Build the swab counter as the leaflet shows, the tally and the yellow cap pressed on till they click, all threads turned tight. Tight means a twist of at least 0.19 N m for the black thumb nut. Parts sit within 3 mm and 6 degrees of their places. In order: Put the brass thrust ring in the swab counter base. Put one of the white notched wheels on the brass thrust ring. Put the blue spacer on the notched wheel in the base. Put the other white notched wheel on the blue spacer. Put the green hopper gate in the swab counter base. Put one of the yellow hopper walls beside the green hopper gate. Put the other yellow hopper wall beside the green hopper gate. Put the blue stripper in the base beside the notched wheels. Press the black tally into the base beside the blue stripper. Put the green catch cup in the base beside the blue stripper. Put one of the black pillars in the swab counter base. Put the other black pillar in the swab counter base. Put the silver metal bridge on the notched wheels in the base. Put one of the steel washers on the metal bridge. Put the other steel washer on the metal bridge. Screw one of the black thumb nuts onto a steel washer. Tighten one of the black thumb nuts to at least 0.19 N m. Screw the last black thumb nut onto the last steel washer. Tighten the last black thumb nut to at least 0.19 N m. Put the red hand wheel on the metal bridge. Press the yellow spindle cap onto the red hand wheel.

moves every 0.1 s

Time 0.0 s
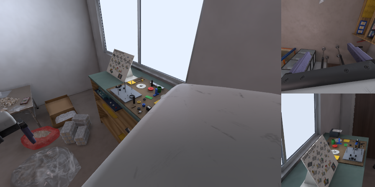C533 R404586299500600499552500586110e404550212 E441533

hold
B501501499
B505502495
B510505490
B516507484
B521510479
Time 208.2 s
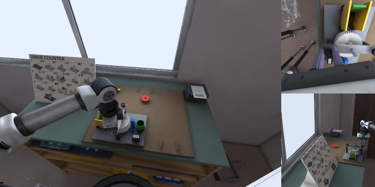C544 R473619319500600499489501599024e407562258 E480543

R500503500500500500500
hold
R500503500500504500500
R500503500500522500500
R500503500500542500500
R500503500500554500500
R501503500500557500500
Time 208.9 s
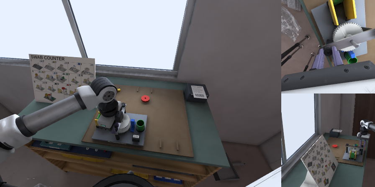C544 R473619319500600499536501593024e407565259 E480543

R501503500500557500500
R501503500500557500500
R500503500500557500500
R500503500500557500500
R500503500500557500500
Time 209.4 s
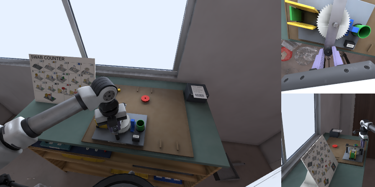C544 R473619320500600499598500521024e406571261 E480543

R501503500500557500500e499498499
R501503500500557500500
R500503500500554500500
R500503500500536500500
hold
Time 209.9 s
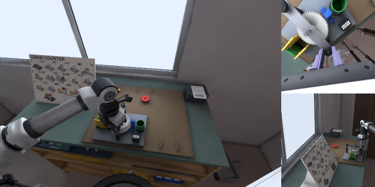C544 R474619319500600499578500437024e406573261 E480543

hold
hold
R500503500500501500510
R500503500500497500506
R500503500500477500500
R500503500500455500500
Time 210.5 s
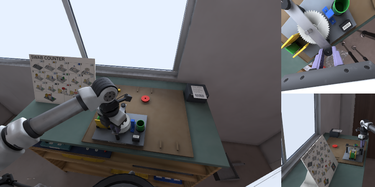C544 R474619319500600499588500452030e406573261 E480543

R500503500500443500500
R500500500500441500500
R500499500500441500500
R500499500500441500500
R500500500500441500500
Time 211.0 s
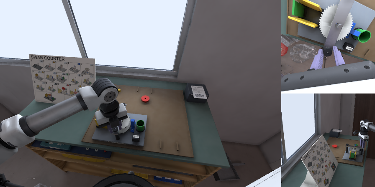C544 R474620319500600499586501551030e407566260 E480543

R500500500500441500500
R500500500500442500500
R500499500500442499500
R500500500500441500500
R500500500500441500500
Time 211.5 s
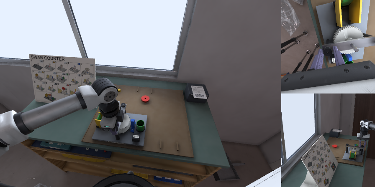C544 R474620319500600499500501600030e408558258 E480543

R500500500500441500500
R500499500500441500500
R500499500500441500500
R500500500500441500500
R500500500500441500500e502489497
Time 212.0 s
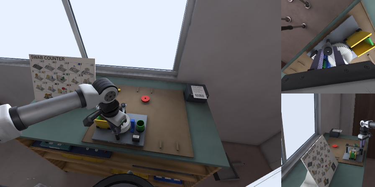C544 R474619319500600499414501550030e410548257 E480543

R500500500500441500500e499499498
R500500500500441500500
R499500500500441500500e499502499
R500499500500441500500e499501499
R500500500500441500500e500499499
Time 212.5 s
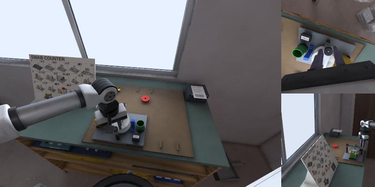C544 R474619319500600499413500451030e410548256 E480543

R500500500500441500500e500501500
R500500500500441500500
R500500500500441500500e499502500
R500500500500441500500e499502500
R500500500500442500500
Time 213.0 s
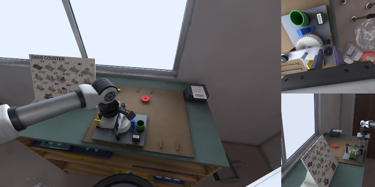C544 R474619319500600500498500400030e410547256 E480543

R499499500500445500500
R500499500500464500500
hold
R500501500499498500500
R500500500499500500492
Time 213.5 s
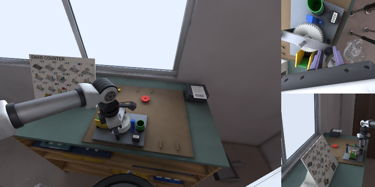C544 R473619319500600499540499408030e412542256 E480543

R500500500500500500500
Re498504499
hold
hold
R500500500500500500492
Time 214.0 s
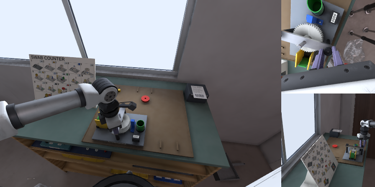C544 R473619319500600499540499408024e412543256 E480543

hold
hold
R500500500500504500500
R500500500500522500500
R500500500500542500500
R500500500500553500500
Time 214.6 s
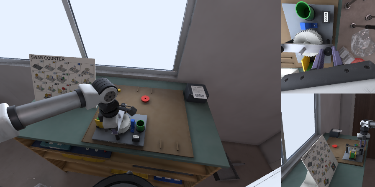C544 R474619319500600499502499400024e411546256 E480543

R500500501500555500500
R500500501500555500500e494521503
R500500501500555500500
R500500501501555500500
R500500501501555500500
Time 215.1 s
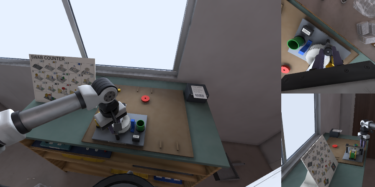C544 R474619319500600499418500442024e408555257 E480543

R500500501500555500500
R500500501500556500500
R500500501501556500500e497519502
R500500501501555500500
R500500501500555500500
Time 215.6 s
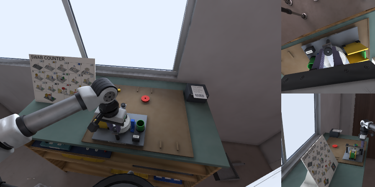C544 R473619319500600499406500535024e407563259 E480543

R501500501500555500500
R501500501500556499500
R501500501500556499500
R500500501501555500500
R501500501501555500500e499515502
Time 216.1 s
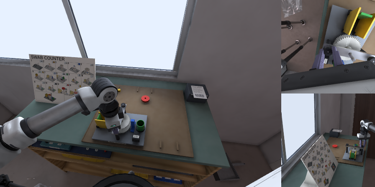C544 R473619319500600499477501597024e406570260 E480543

R501500501500555500500
R501500501500556499500e500499500
R501500501500556499500e500494499
R501500500500555500500
R501500500501555500500
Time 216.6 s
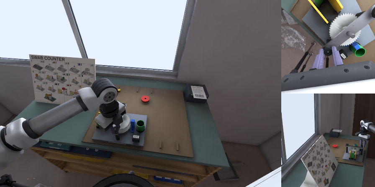C544 R473620319500600499568501574024e406572261 E480543

R501500500500556500500e499498499
R501500500500556500500e500492499
R501500500500555500500
R501500500500555500500
R501500500500555500500
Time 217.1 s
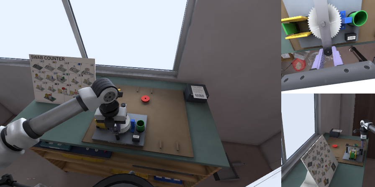C544 R474619319500600499600500495024e406573261 E480543

R500500500500556500500
R500500500500552500500
R500500500500534500500
hold
hold
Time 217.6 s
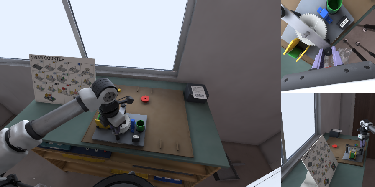C544 R474619319500600499573500432024e406577262 E480543

R500500500500500500500
hold
R500500500500500500510
R500500500500500500506
R500500500500496500500
R499500500500478500500
R499500500500458500500
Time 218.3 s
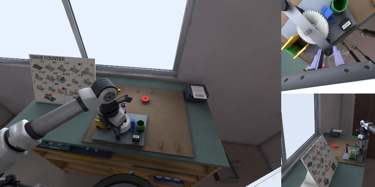C544 R473619319500600499585500448030e406576261 E480543

R500500500500447500500
R500500500500445500500
R500500500500445500500
R500500499500445500500
R500500500500445499500
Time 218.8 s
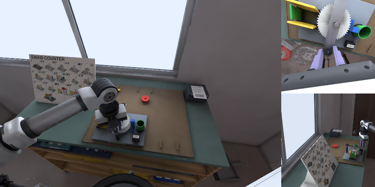C544 R473619319500600499591500541030e406570260 E480543

R500500500500445499500
R500500500500444500500
R500500500500444500500
R500500500500445500500
R500500500500445500500
